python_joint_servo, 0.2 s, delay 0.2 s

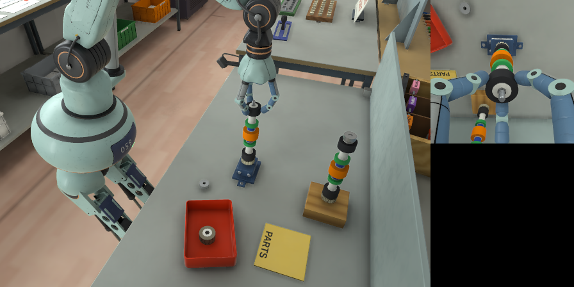R joints -2 16 96 0 59 -60, 477 17 244, 1 0 -100, 48 88 1, 38, tips 0 -28 146, 23 13 146, -23 13 146. Torso joints 267. Base. Camera 621 -718 745, -25 72 -65, 94 33 1
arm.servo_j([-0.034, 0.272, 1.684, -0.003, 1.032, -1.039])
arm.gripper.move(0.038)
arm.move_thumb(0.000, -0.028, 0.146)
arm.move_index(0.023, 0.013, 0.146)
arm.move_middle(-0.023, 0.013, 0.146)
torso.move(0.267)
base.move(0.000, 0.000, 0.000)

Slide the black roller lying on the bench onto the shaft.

arm.servo_j([-0.034, 0.271, 1.683, -0.003, 1.033, -1.039])
arm.gripper.move(0.045)
arm.move_thumb(0.000, -0.032, 0.146)
arm.move_index(0.028, 0.016, 0.147)
arm.move_middle(-0.027, 0.016, 0.147)
